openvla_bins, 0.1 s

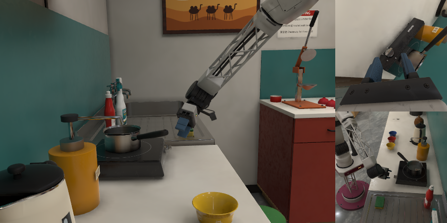R 56 77 1143, -43 80 -43, -18 -54 -82, 47. Camera 392, -3 -98 -19

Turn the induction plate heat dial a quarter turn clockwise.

133 121 129 128 128 128 128
